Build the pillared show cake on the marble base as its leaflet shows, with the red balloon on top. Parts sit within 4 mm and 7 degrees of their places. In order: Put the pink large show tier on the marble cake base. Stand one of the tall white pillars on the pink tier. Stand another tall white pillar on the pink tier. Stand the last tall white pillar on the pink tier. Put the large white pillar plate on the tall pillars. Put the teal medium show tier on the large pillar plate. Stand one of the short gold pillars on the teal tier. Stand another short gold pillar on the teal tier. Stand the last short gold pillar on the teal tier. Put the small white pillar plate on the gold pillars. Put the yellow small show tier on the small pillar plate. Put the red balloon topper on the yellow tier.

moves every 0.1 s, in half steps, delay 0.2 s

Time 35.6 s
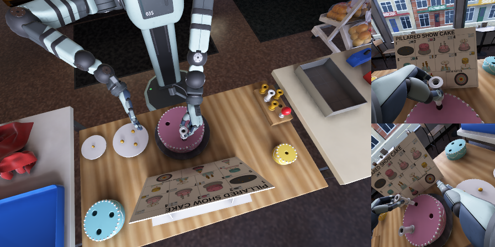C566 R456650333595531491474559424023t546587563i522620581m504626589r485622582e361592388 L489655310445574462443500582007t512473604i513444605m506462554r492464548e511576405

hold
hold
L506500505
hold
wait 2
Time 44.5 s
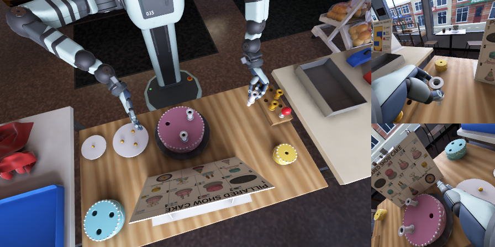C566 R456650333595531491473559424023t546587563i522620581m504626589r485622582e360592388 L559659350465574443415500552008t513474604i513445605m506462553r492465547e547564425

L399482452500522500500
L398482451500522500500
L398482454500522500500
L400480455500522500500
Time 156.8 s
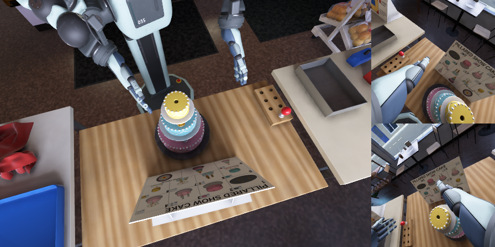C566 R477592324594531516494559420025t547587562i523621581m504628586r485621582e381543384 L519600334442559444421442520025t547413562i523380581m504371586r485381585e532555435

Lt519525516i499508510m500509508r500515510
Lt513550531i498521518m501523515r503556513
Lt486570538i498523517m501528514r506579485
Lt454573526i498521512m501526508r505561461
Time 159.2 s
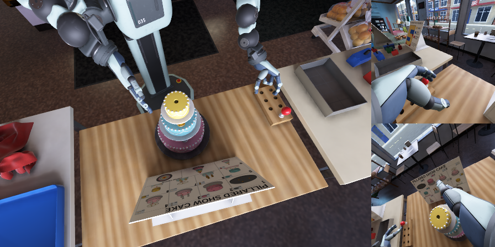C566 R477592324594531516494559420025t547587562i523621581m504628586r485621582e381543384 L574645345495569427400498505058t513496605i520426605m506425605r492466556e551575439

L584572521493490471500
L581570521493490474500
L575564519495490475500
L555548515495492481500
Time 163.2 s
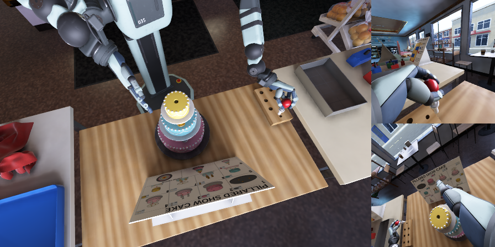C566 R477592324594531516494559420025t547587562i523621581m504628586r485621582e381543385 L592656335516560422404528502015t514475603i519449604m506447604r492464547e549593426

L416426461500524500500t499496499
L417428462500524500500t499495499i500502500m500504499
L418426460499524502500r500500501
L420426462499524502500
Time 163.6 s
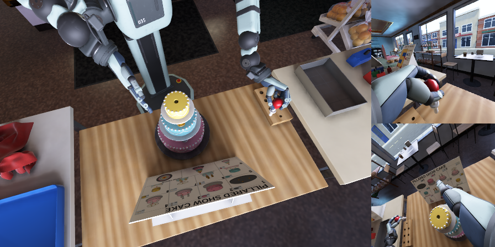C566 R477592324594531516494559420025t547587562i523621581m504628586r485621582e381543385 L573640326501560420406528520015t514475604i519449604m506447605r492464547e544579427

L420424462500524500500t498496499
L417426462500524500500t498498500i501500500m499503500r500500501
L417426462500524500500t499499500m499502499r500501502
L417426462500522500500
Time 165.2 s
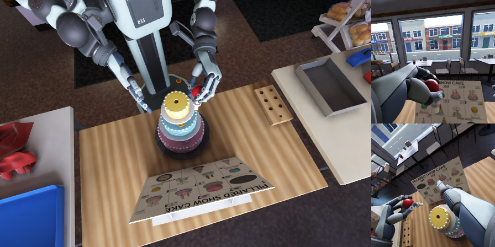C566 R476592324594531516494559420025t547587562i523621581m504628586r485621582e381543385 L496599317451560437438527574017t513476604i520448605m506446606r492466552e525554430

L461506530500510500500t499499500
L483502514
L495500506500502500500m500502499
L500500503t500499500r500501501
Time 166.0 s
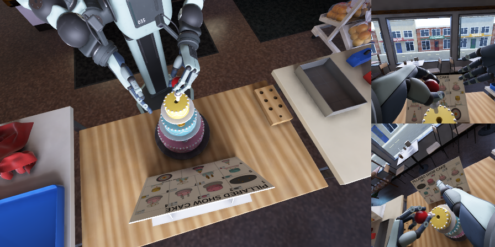C566 R477592324594531516494559420025t547587562i523621581m504628586r485621582e381543384 L486600324446560442445528579018t513477604i520447605m505446606r492466551e525553433

L487508500512500492500
L476518498520500483500t500498500
L477526499518500484500
L487532500511500491500t500499500
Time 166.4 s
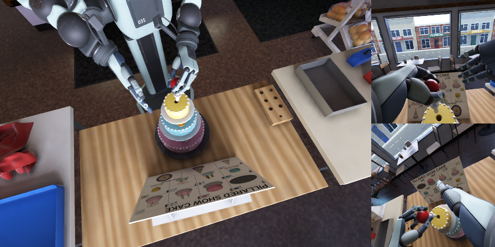C566 R477592324594531516494559420025t547587562i523621581m504628586r485621582e381543384 L484603324449567446447525581018t513477605i520448605m505446606r492466552e520551431

L499536502
L503536503501500498500m500502499r500500502
L502528504t499500499i500499500
L499518504
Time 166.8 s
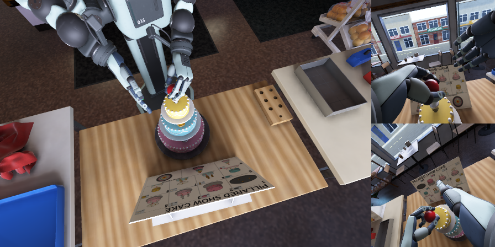C566 R476592324594531516494559420025t547587562i523621581m504628586r485621582e381543384 L482610324452572450448523582018t513477605i520448605m505446606r492466552e518553428

L499508504
Lt500497500i500502500m500503499
Lt500494499i500504499m500505498r500499500
Lt500493499r500499498
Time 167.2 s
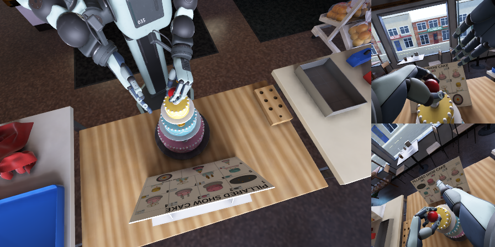C566 R476592324594531516494559420025t547587562i523621581m504628586r485621582e381543385 L482613324452572450448523582019t513478604i520447605m505445606r492466553e518553427

Lt500495499i500502499
Lt500497499r500500498
Lt500498500i500499501m500503499
hold
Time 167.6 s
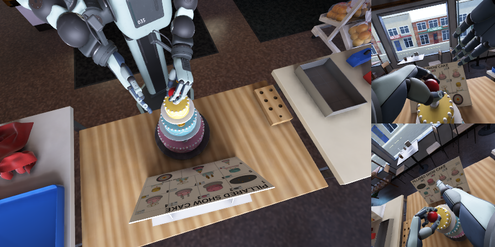C566 R476592324594531516494559420025t547587562i523621581m504628586r485621582e381543384 L482613324452572450448523582016t513476604i520449604m506446605r492465551e518553427

hold
Li499501499r500500501
Lt500498499
Lt500499499
Lt500499500i500500501m500501500
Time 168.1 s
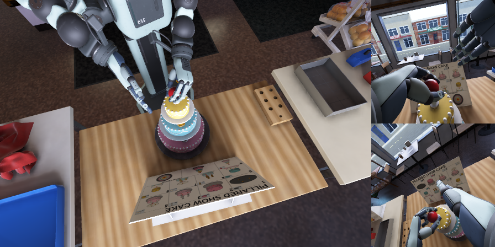C566 R476592324594531516494559420025t547587562i523621581m504628586r485621582e381543384 L482613324452572450448523582017t513477604i520448605m506446605r492465550e518553427

Lt500500501m499500500r500500499
L502500504i500499500m500499500
Lt500501500
Li500498500m500499500
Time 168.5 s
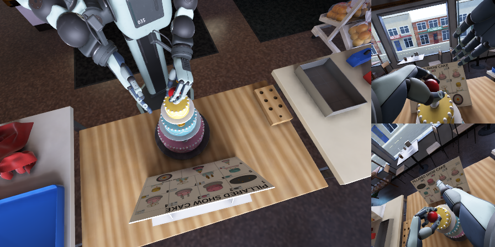C566 R476592324594531516494559420025t547587562i523621581m504628586r485621582e381543384 L482613324452572450448523582019t513478605i520448606m505446606r492465550e518553427

Lt500502499m500498499r500500501
L500498503t500505500i500494500m500495500
Lt500508500i500490500m500492500r500501503
Lt500510500i500488500m500490500r500501504
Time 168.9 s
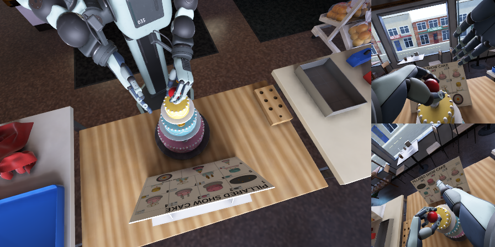C566 R476592324594531516494559420025t547587562i523621581m504628586r485621582e381543384 L483613324452572450448523582024t513480604i519445606m506443605r492465550e518554427

Lt500511500i500488500m500489500
Lt500510500i500490500m500490500r500500502
Lt500505500r500500502
hold
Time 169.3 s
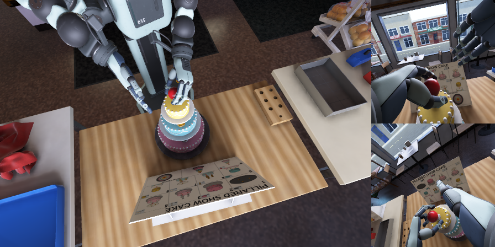C566 R476592324594531516494559420025t547587562i523621581m504628586r485621582e381543384 L482613324452572450448523582050t513492605i520430606m506430605r492466554e518553427

hold
R489498501 L506486508t500503500i500497500m500497500
R470496498e464518490 L516466518t500505500i500496500m500496500
R444494495e418554467 L525448532
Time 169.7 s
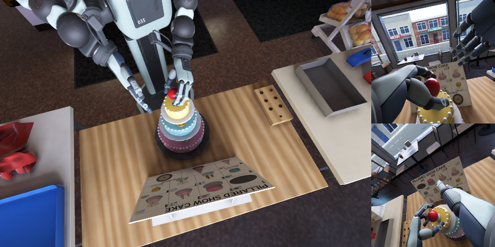C566 R476592324594531516494559420025t547587562i523621581m504628586r485621582e381543384 L482613324452572450448523582055t513494605i520427606m506427605r492466556e518553427

R421492491e390590454 L532440540
R410492489e397602458 L540438549
R411492488e418596470 L554442561
R430492491e446574481 L569460573
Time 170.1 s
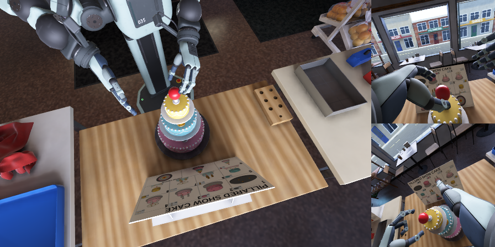C566 R461590321594531516494559420025t547587562i523621581m504628586r485621582e360559378 L489601331453572450448523582063t513499605i520423606m506423605r492466556e523548439

R453494497e471548488 L578488581
R479496500e487524494 L567510572
R492498501 L547518553
L524514531
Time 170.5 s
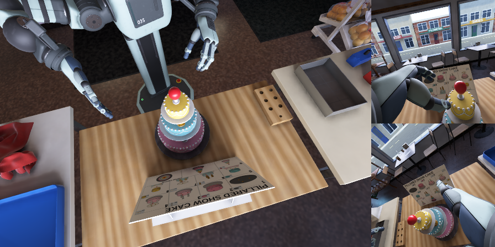C566 R450589320594531516494559419025t547587562i523621581m504628586r485621582e352569376 L502596345453572450448523582063t513499605i520423606m506423605r492466556e531546452

L508508512502500501500
hold
hold
hold
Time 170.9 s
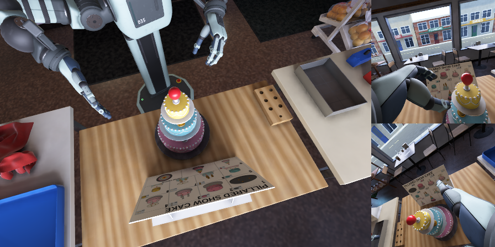C566 R449589319594531516494559419025t547587562i523621581m504628586r485621582e352571375 L507599350452572450448522582063t513499605i520423606m506423605r492466556e537548459

hold
hold
R502498504
hold
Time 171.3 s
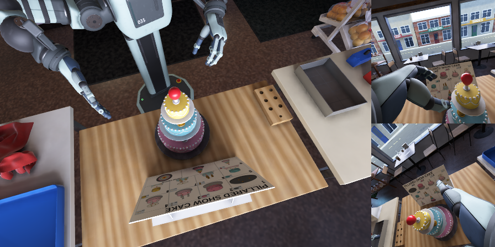C566 R449589319594531516494559419025t547587562i523621581m504628586r485621582e352571375 L507599350452572450448522582063t513499605i520423606m506423605r492466556e537548459

hold
hold
hold
hold
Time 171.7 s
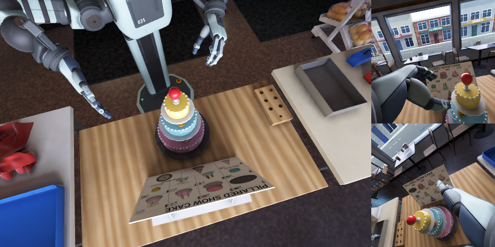C566 R450589319594531516494559419025t547587562i523621581m504628586r485621582e352570375 L507599350452572450448522582063t513499605i520423606m506423605r492466556e537548459

hold
hold
hold
hold
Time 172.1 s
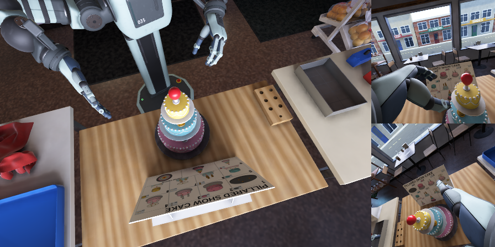C566 R450589319594531516494559419025t547587562i523621581m504628586r485621582e352570375 L507599350452572450448522582063t513499605i520423606m506423605r492466556e537548459

done
